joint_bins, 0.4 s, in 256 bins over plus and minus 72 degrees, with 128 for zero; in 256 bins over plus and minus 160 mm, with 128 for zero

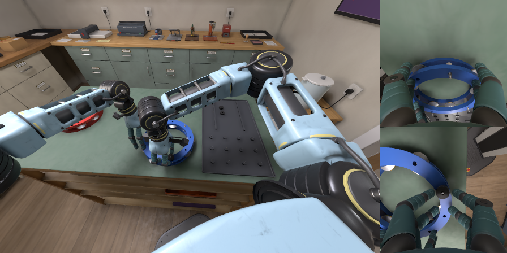R joints 103 30 -104 117 -84 78 121, 371 -54 57, 0 0 -100, -81 59 0, 31, tips 18 -23 132, 19 24 131, -19 17 129, -19 -17 129. L joints 95 9 -103 64 -68 78 14, 517 -13 47, -13 -17 -98, 79 -61 0, 112, tips 19 66 131, 19 -66 131, -19 -66 131, -19 66 131. Torso joints 680. Base. Head -26 49. Camera 120 -35 497, 59 -29 -76, -44 -90 0

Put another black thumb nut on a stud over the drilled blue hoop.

128 128 128 128 128 128 128 73 128 130 128 128 127 128 128 129 128 128 127 128 128 128 128 128 128 128 128 255 128 128 128 128 128 128 128 128 128 128 127 129 128 128 128 128 128 128
